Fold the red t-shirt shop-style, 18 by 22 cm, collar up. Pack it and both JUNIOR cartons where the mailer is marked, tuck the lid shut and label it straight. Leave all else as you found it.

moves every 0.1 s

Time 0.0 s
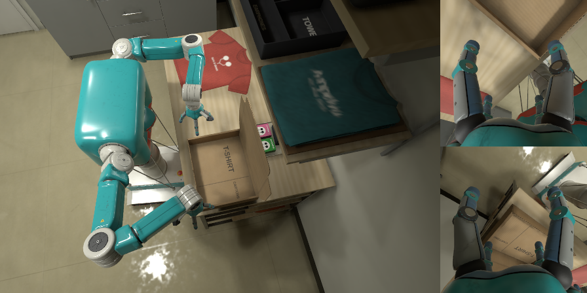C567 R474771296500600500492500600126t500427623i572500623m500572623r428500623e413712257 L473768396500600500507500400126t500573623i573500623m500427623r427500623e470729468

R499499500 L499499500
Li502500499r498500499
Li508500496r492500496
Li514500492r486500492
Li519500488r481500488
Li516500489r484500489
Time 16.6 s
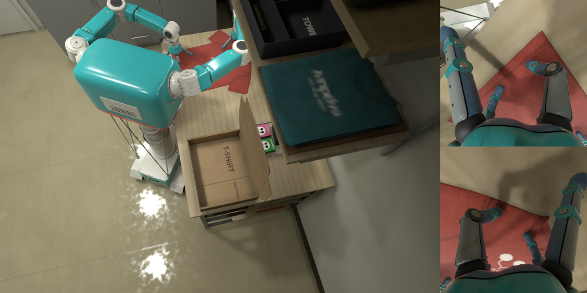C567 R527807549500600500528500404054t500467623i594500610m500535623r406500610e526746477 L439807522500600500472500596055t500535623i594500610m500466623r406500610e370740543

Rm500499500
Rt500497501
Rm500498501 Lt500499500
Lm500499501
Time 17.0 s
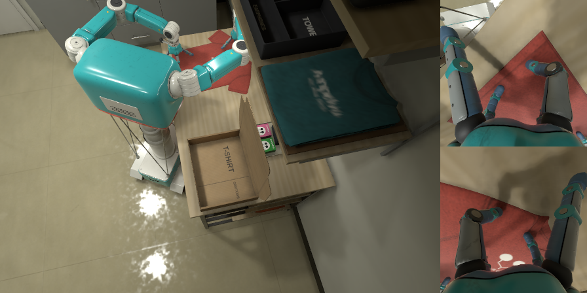C567 R527807549500600500528500404055t500467623i594500610m500535623r406500610e526746477 L439807522500600500472500596055t500535623i594500610m500467623r406500610e370740543

Rt500497501
Rt500504500i502500498m500494500r498500498 Lt500495500i502500498m500504501r498500498
Rt500505500 Lm500505500
Rt500505500m500494500 Lt500495500m500505500
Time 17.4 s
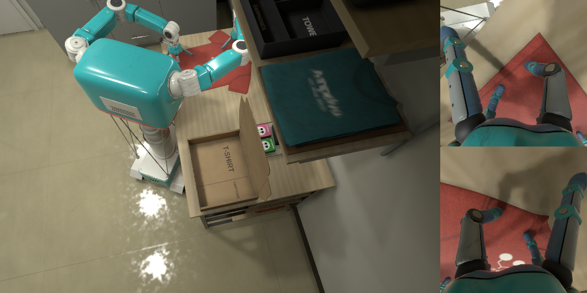C567 R527807549500600500528500404051t500469623i594500611m500533624r406500611e526746477 L439807522500600500472500596050t500531623i594500611m500468623r406500611e370740543

Rt500505500m500494500 Lt500495500m500506500
Rt500505500m500494500 Lt500495500m500505500
Rt500505500m500494500 Lt500495500m500505500
Rt500505500m500494500 Lt500495500m500506500
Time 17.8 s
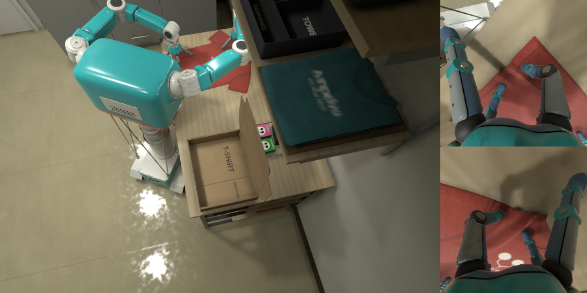C567 R527807549500600500528500404043t500473623i594500611m500530624r406500611e526746477 L439807522500600500472500596041t500527623i594500611m500472623r407500611e370740543

Rt500505500m500494500 Lt500495500
R500502499t500505500m500494500 Lt500495500m500506500
Rt500505500m500494500 Lt500495500m500506500
Rt500505500m500494500 Lt500495500m500506500
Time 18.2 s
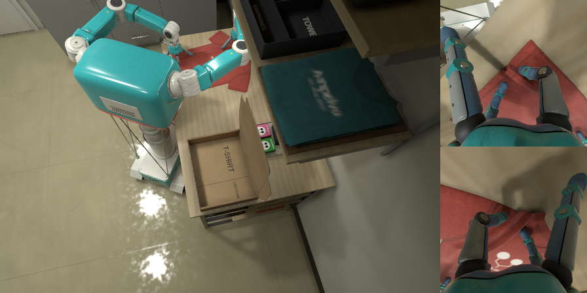C567 R527807549500600500529500404032t500479623i594500611m500525624r406500611e526746477 L439807522500600500472500596031t500521623i594500611m500477623r407500611e370740543

Rt500505500m500494500 Lt500495500m500506500
Rt500505500m500494500 Lt500494500m500506500
Rt500505500m500494500 Lt500494500m500506500
Rt500505500m500494500 Lt500494500m500506500
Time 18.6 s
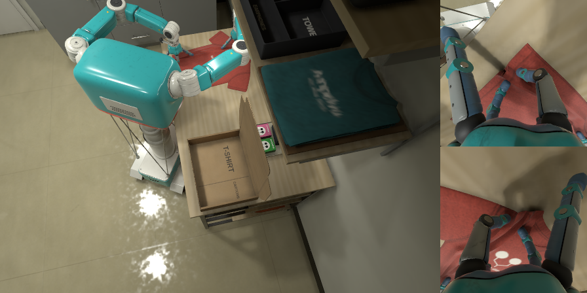C567 R527806549500600500529500404022t500484623i594500611m500519624r406500611e526746477 L439807522500600500472500596019t500515624i593500611m500483624r407500611e370740543

Rt500505500m500494500 Lt500494500m500506500
Rt500505500m500494500 Lt500494500m500506500
Rt500505500m500494500 Lt500494500m500506500
Rt500505500m500494500 Lt500494499m500506499
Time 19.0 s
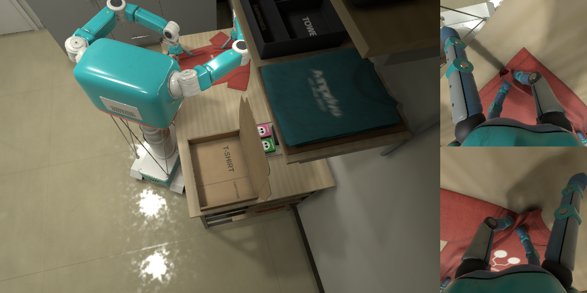C567 R527806549500600500529500404010t500490623i594500611m500514624r406500611e526746477 L439807522500600500472500596005t500508624i593500611m500489624r407500611e370740543

Rt500506499m500493499 Lt500494499m500507499
Rt500506499m500499499 Lt500493499m500504499
Rt500506500m500499499 Lt500496498m500506497
Rt500503498m500494497 Lt500486491i501500499m500520488r499500499
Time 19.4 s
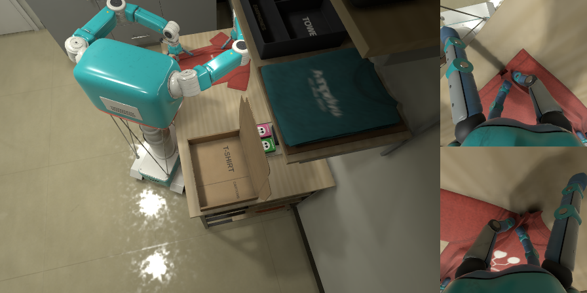C567 R527806549500600500529500404005t500495624i594500611m500513624r406500611e526746477 L439806522500600500472500596003t500505625i594500611m500489625r407500611e370740543

Rt500511492i501500499m500480489r499500499 Lt500478484i498500501m500532477r502500501
Rt500519485i498500501m500468478r502500501 Lt500474481i496500503m500536471r504500503
Rt500522483i496500504m500464473r504500504 Lt500474481i495500504r505500504
Ri495500504r505500504 Li496500503r504500503
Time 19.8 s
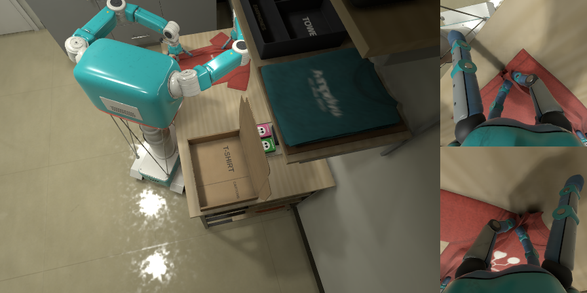C567 R527807549500600500529500404002t500495623i591500613m500511623r410500613e526746477 L439806522500600500472500596001t500505624i588500616m500491624r412500616e370740543

Ri496500503m500466474r504500503
Ri496500503r504500503 Li498500501r502500501
hold
hold
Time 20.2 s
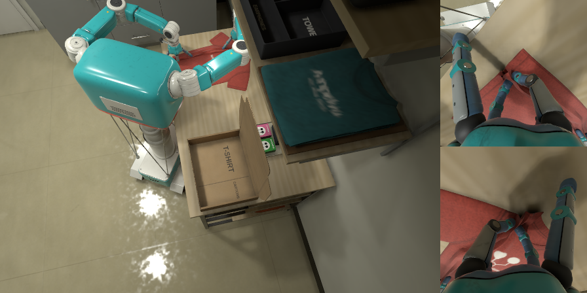C567 R527807549500600500529500404002t500495623i587500616m500511623r413500616e526746477 L439806522500600500472500596001t500505624i585500617m500491624r415500617e370740543

Li497500502r503500502
Ri499500501r501500501 Li496500502r505500503
hold
Li498500501r503500501
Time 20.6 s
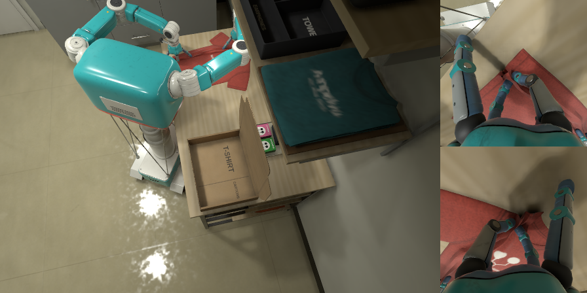C567 R527807549500600500529500404002t500495623i585500618m500511623r415500618e526746477 L439806522500600500472500596001t500505624i581500620m500491624r418500619e370740543

Li497500501r502500501
L499502500i497500502r502500501
Lr504500502
Li497500501
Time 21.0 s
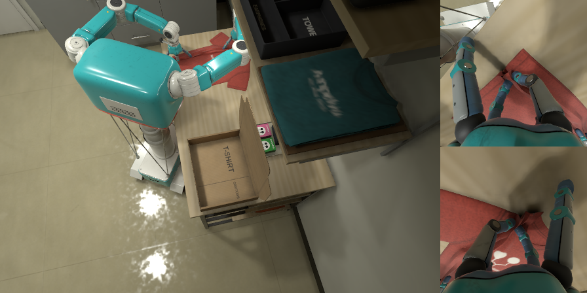C567 R527807549500600500529500404002t500495623i585500618m500511623r415500618e526746477 L439806522500600500472500596001t500505624i579500621m500491624r419500620e370740543

Li499500500
Lr503500501
Li499500500
Lr503500501
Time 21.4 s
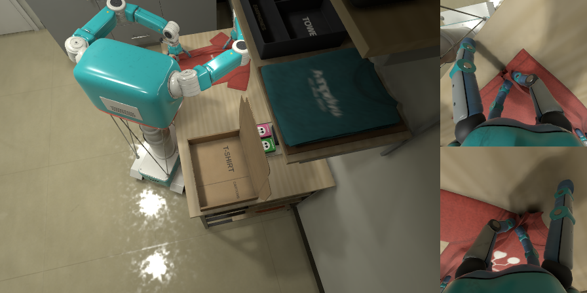C567 R527807549500600500529500404002t500495623i585500618m500511623r415500618e526746477 L439806522500600500472500596001t500505624i577500621m500491624r422500621e370740543

hold
hold
hold
hold
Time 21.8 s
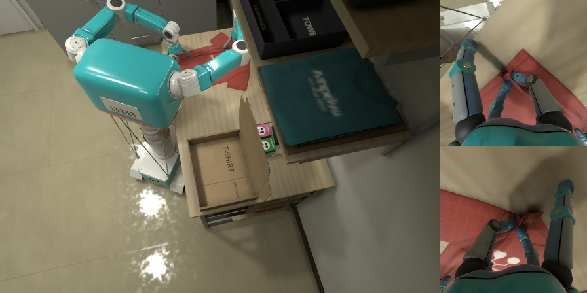C567 R527807549500600500529500404002t500495623i585500618m500511623r415500618e526746477 L439806522500600500472500596001t500505624i575500622m500491624r423500621e370740543

hold
hold
hold
R501500499 L500500499
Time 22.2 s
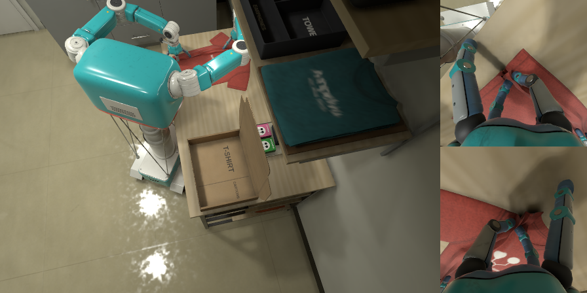C567 R527807549500600500529500404002t500495623i585500618m500511623r415500618e526746477 L439806522500600500472500596001t500505624i575500622m500491624r423500621e370740543

R501498497 L500498498
R502493494 L501494495
R503489492 L501489492
R503485491 L502486490
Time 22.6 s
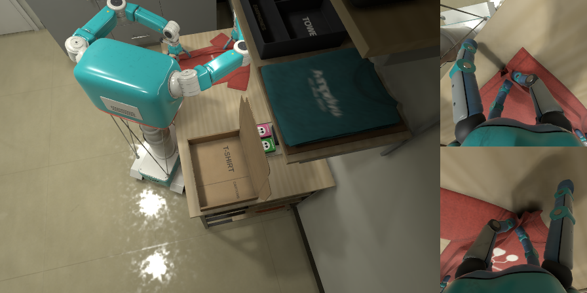C567 R528805547500600500528500404002t500495623i585500618m500511623r415500618e528745474 L439804520500600500472500596001t500506624i575500622m500491624r424500621e371739543

R503484490 L502485490
R503484490 L502484490
R503484490 L502484489
R503484490 L502485489
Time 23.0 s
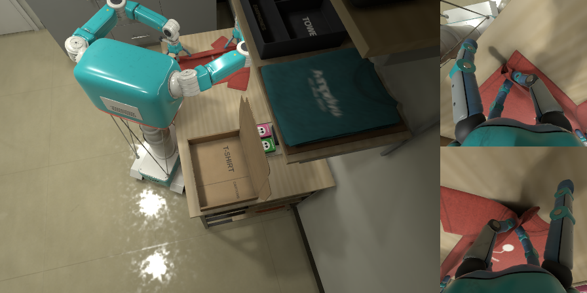C567 R529798543500600500529500404002t500495623i585500618m500511623r415500618e532742470 L440798516500600500472500596001t500506624i575500622m500491624r424500621e373735542

R503485490 L502485490
R503486491 L502486491
R502487492 L502487492
R502489494 L501490494
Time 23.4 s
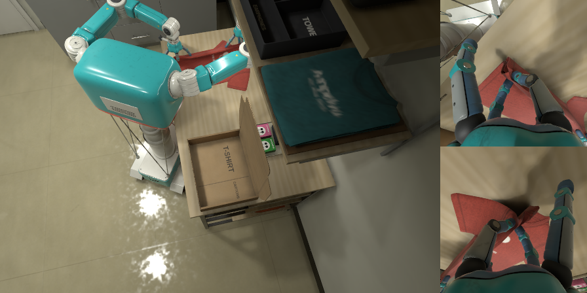C567 R530793540500600500529500404002t500495623i585500618m500511623r415500618e534739467 L441793512500600500472500596001t500506624i575500622m500492624r424500621e375732541

R501493496 L501494496
L500497498
hold
R500499499
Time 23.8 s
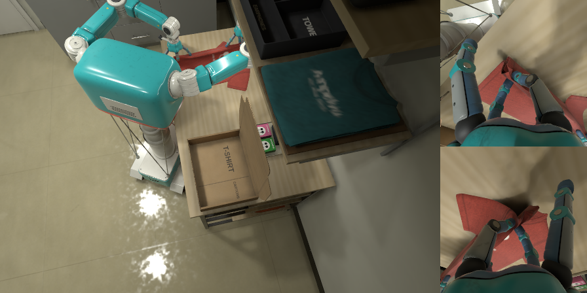C567 R531791538500600500529500404002t500495623i585500618m500511623r415500618e535738466 L441791511500600500472500596001t500506624i575500622m500492624r424500621e375731541

hold
R500498498 L500498499
R500497497 L500497497
R501495496 L501495495499499499500
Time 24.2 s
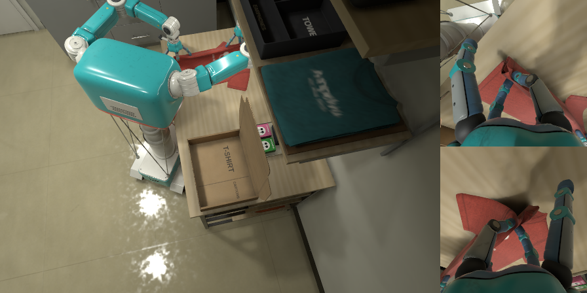C567 R531791538500600500529500404002t500495623i585500618m500511623r415500618e535738465 L442791511500600500472500596001t500506624i575500622m500492624r424500621e375731540

R502492493 L501492492
R502488490 L502488490499500500500
R503484486 L504484486499501500500
R504482483 L505482484498500499500
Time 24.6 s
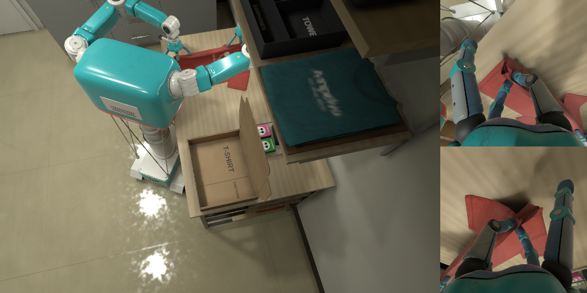C567 R532787534500600500529500404002t500495623i585500618m500511623r415500618e537735461 L443786507500600498472502596001t500506624i575500622m500491624r424500621e377729539

R505481483 L504482484498500499500
R505481483 L504481484498500499500
R505481483 L505481483498500500500
R505481483 L505482483498500500500
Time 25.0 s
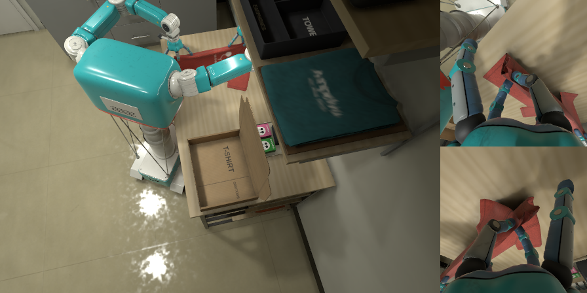C567 R534779527500600500529500404002t500495623i585500618m500511623r415500618e540731454 L445779500501600495472505596001t500506624i575500622m500491624r424500621e380725537

R504481483 L504482483498500499500
R504481483 L504481484498500499500
R504481484 L505481483
R505481484 L505482483498500500500
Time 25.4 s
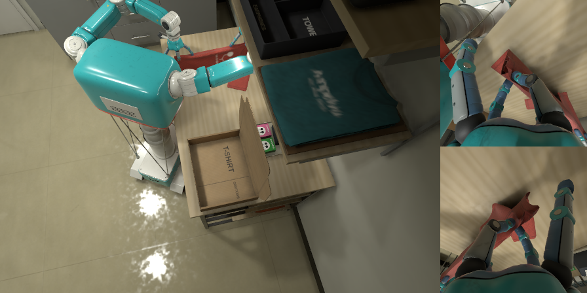C567 R536771520500600500529500404002t500495623i585500618m500511623r415500618e542727448 L447771492502600493472508596001t500506624i575500622m500491624r424500621e383721534

R504483485 L504484486498500499500
R502486488 L503487489
R502491492 L502490492499500500500
R502494495 L501494494499500500500
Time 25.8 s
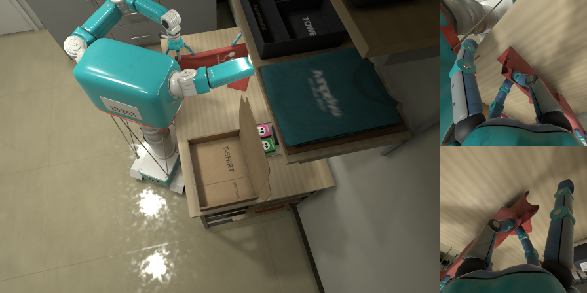C567 R538766515500600500529500404002t500495623i585500618m500511623r415500618e543725443 L448766487503600490472510595001t500506624i575500622m500491624r424500621e385719532

R501496497 L500497497
hold
hold
hold
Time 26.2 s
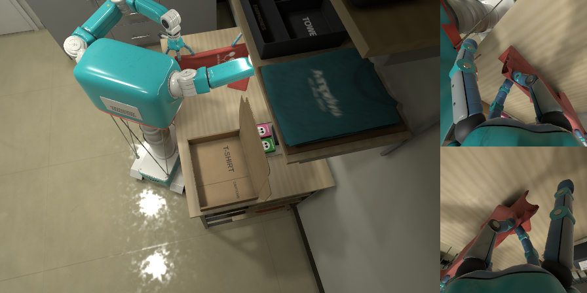C567 R538765514500600500529500404002t500495623i585500618m500511623r415500618e543724443 L449765487503599490472511595001t500506624i575500622m500491624r424500621e386718532

hold
hold
hold
hold
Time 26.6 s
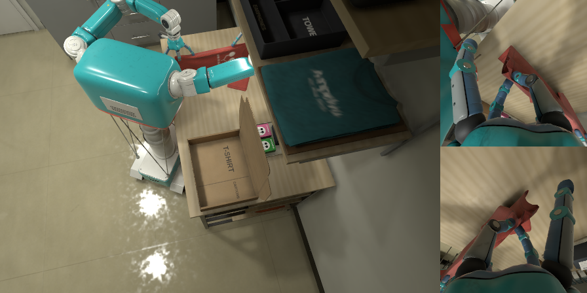C567 R538765514500600500529500404002t500495623i585500618m500511623r415500618e543725443 L449766487503599490472511595001t500506624i575500622m500491624r424500621e385718532

hold
R499500501 L499499500
R499501502 L499501502
R498504504 L498504505
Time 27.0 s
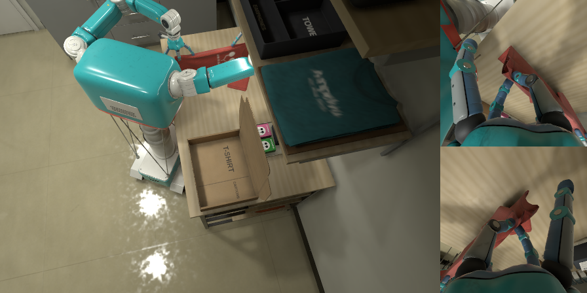C567 R538766515500600500529500404002t500495623i585500618m500511623r415500618e543725443 L448766487503599490472511595001t500506624i575500622m500491624r424500621e385719532

R497506507 L497506507
R497507509 L497507508
R497508509 L496508509
R497508509 L496509509
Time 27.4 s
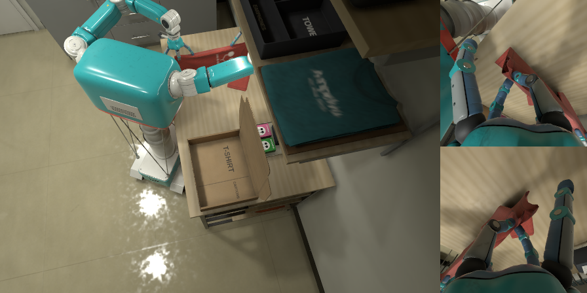C567 R537769519500600500529500404002t500495623i585500618m500511623r415500618e542727447 L447769491503599490472511595001t500506624i575500622m500491624r424500621e383721534

R497508509 L497509509
R497508509 L497508509
R497508509 L496508509
R496508510 L496508509
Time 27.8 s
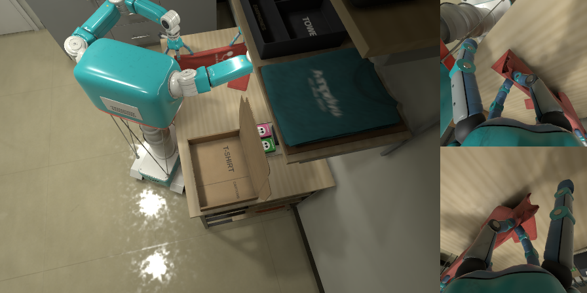C567 R535774523500600499529500404002t500495623i585500618m500511623r415500618e541729451 L446774496503599490472511595001t500506624i575500622m500491624r424500621e380724536

R496508510 L496508509
R497508509 L496509509
R497508509 L497509509
R497508509 L497508510
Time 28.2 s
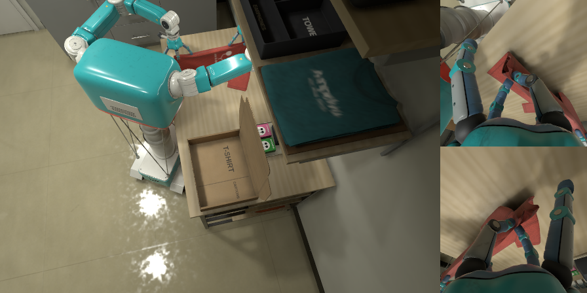C567 R534778527500600499528500404002t500495623i585500618m500511623r415500618e540731455 L445778500503599490472511595001t500506624i575500622m500491624r424500621e378726539

R496508509 L496508510
R497508509 L496508509
R497508510 L497508509
R497507509 L497508509
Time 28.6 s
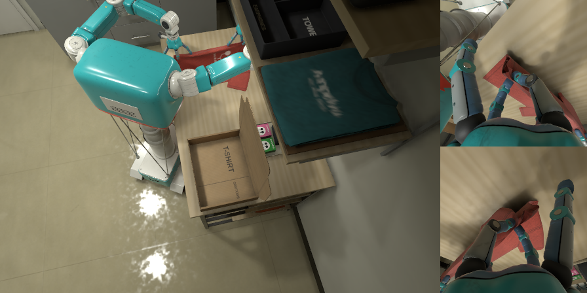C567 R533782532500600499528500404002t500495623i585500618m500511623r415500618e538734460 L443782505503599490472511595001t500506624i575500622m500491624r424500621e375729540

R496507509501500500500 L496508509
R497507509 L496508508
R497507507 L497507507
R498504505 L498505505
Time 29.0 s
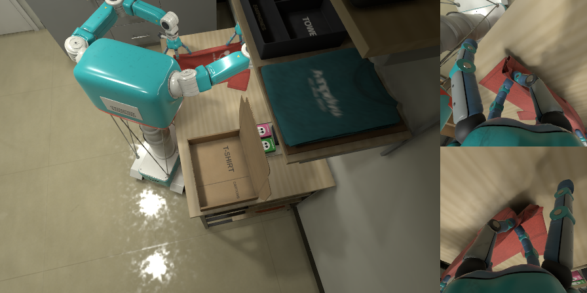C567 R532786536500600500528500404002t500495623i585500618m500511623r415500618e536736463 L442786509503599490472511595001t500506624i575500622m500491624r424500621e373731542

R499502503 L498502503
R499500501
hold
hold
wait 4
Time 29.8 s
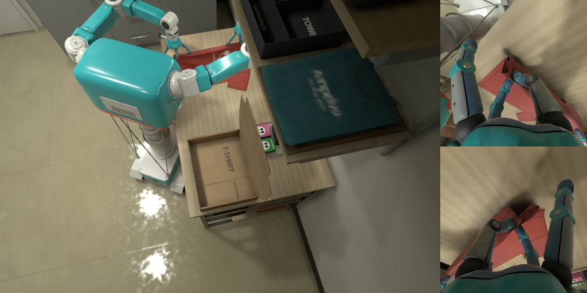C567 R531787537500600500528500404002t500495623i585500618m500511623r415500618e536736464 L442787510503599490472511595001t500506624i575500622m500491624r424500621e372732542

R500499500 L500500500
R499501502 L499501502
R498504505 L498504505
R497506507 L497506507
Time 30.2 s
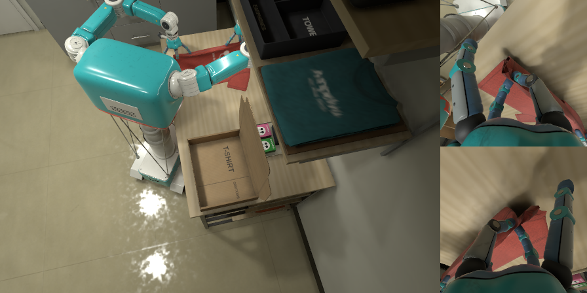C567 R531789539500600500528500404002t500495623i585500618m500511623r415500618e535737465 L441789511503599490472510595001t500506624i575500622m500491624r424500621e372732543

R497507508 L496508508
R497507508 L496508508
R497507509 L497508508
R497507509 L497507509
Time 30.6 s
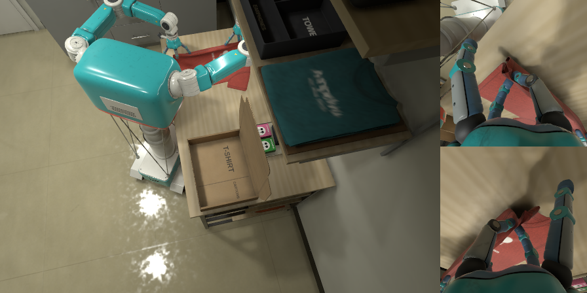C567 R530792543500600500528500404002t500495623i585500618m500511623r415500618e532739469 L440793515503599490472511595001t500506624i575500622m500491624r424500621e369735544

R497507509 L496507509
R497507509 L496508509
R496507509500500499500 L497508509
R497507509 L497507509
